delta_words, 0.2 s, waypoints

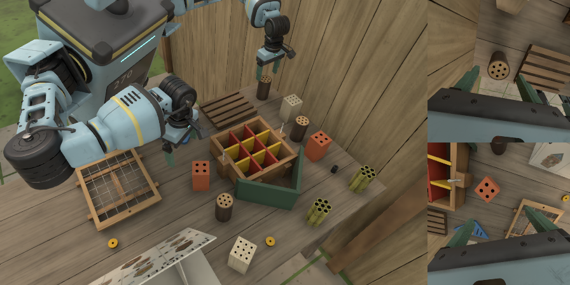R -75 651 508, 0 100 0, -48 0 -88, 110. L 241 722 968, -1 100 1, -83 0 -56, 80. Base. Camera 1651, 2 77 63, 100 -2 0

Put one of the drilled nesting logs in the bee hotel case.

R right 0 L left 1 down 23 away 1 tipright 1 B500500500
